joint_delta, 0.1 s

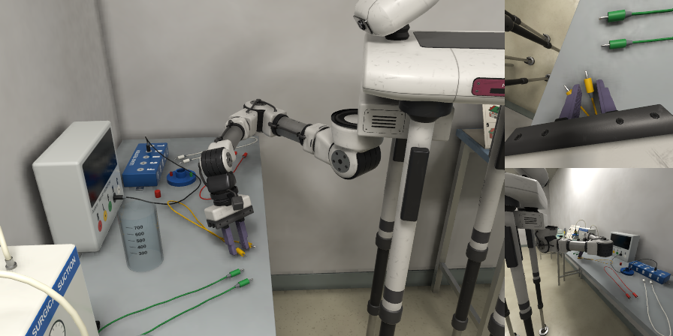R joints 39 93 -86 131 110 -79 -51, 505 209 19, -27 20 -94, 62 79 -1, 27. Torso joints 568. Base. Camera 254 1060 688, 21 -87 -45, -97 -23 -2

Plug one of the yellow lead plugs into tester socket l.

R499497494501493503502500 B500500500
